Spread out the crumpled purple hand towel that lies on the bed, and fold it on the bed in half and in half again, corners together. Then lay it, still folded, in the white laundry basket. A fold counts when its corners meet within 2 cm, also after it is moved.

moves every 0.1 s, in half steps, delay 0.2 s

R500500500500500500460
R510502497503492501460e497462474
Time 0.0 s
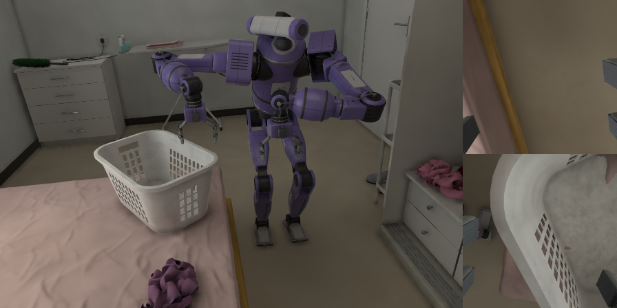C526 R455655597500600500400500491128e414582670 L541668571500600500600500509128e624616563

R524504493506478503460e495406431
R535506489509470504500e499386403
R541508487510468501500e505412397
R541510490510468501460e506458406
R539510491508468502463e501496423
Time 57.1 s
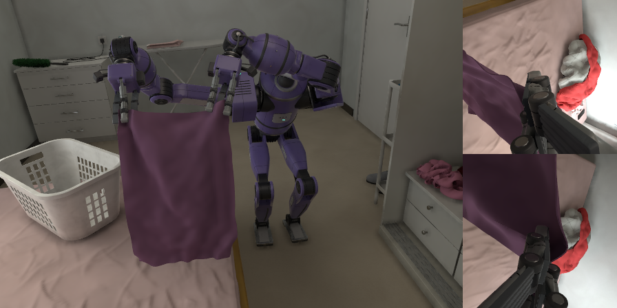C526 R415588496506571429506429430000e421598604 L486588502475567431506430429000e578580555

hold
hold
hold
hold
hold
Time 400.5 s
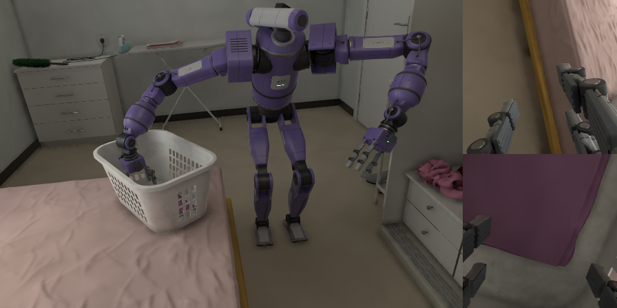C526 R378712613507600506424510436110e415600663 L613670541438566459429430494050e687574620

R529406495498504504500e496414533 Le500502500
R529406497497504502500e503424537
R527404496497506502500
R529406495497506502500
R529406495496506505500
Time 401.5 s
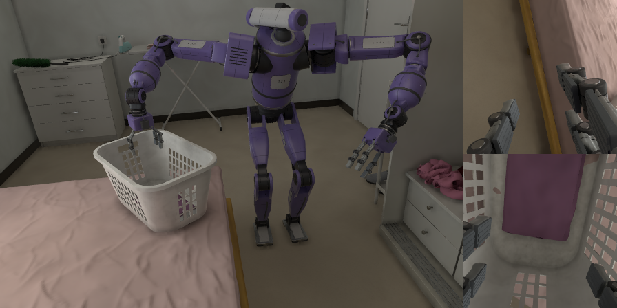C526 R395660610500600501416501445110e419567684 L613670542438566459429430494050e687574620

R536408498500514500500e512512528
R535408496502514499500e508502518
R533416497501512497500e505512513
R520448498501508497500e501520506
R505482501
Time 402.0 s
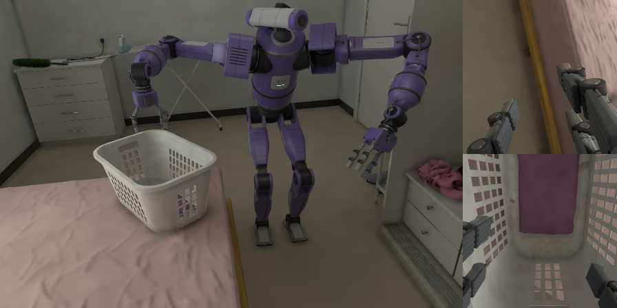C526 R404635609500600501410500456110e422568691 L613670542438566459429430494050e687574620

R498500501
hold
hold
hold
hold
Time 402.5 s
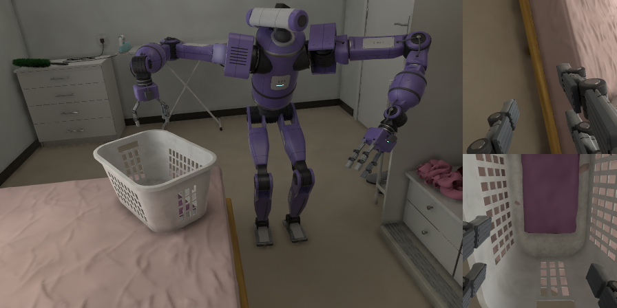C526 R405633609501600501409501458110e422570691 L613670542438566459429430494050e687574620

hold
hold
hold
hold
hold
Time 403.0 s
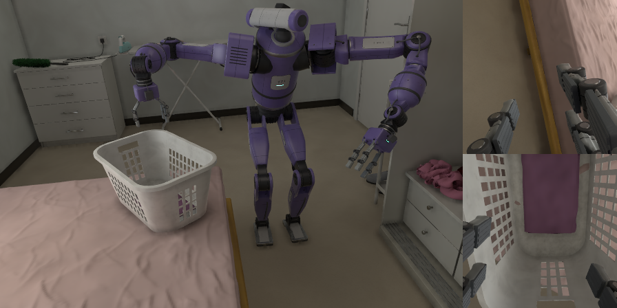C526 R405633609501600501409501458110e422570691 L613670542438566459429430494050e687574620

done
